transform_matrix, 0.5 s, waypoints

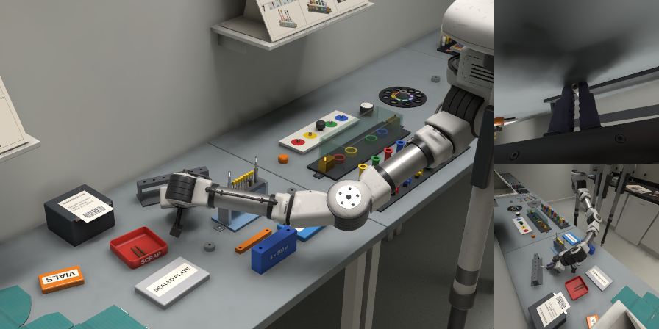R 760 401 16, 56 -52 -64, 68 73 0, 8. Base. Camera -413 1424 1038, 59 -63 -51, -73 -68 0
matrix: -0.467 0.685 0.560 0.760 0.443 0.729 -0.522 0.401 -0.766 0.004 -0.643 0.016; gripper: 0.008
base: 0.000 0.000 0.000

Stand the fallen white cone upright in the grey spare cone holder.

matrix: -0.467 0.684 0.560 0.757 0.443 0.729 -0.522 0.405 -0.765 0.004 -0.644 0.046; gripper: 0.005
